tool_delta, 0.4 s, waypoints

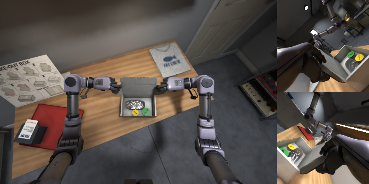R 141 612 257, -56 81 18, -83 -53 -18, 37, tips 14 15 125, 22 64 125, 5 69 127, -11 40 66, -27 38 59. L -136 612 259, 56 81 17, -83 53 19, 37, tips 13 -14 125, 22 -62 126, 5 -70 126, -11 -40 66, -27 -38 59. Base. Head 0 69. Camera 808, 0 93 36, 100 0 0

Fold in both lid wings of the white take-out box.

R499510502500494502480t502502500i500492500m500489499r500500499l500500500 L499491501500495499490t501497500i499508500m500509499r500500501l500500500 B499500500 E501500
